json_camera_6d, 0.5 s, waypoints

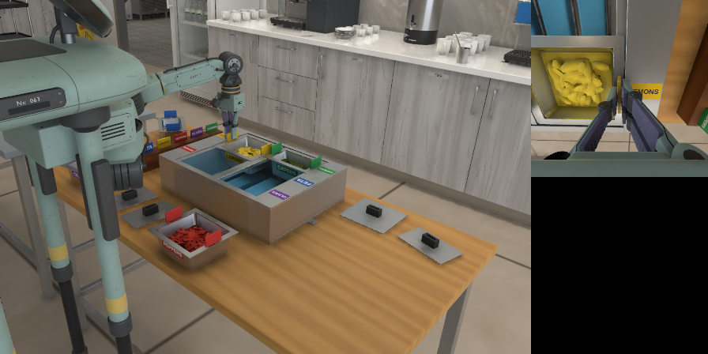R -117 -151 1671, -1 90 43, -73 -30 61, 5. Base. Camera 750, 2 -90 -44
{"arm": {"position": [-0.117, -0.151, 1.671], "rotation": [-0.678, 0.314, -0.664, -0.735, -0.297, 0.610], "gripper": 0.005}, "base": [0.000, 0.000, 0.000]}

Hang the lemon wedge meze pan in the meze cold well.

{"arm": {"position": [-0.117, -0.151, 1.670], "rotation": [-0.678, 0.316, -0.664, -0.735, -0.297, 0.610], "gripper": 0.020}, "base": [0.000, 0.000, 0.000]}
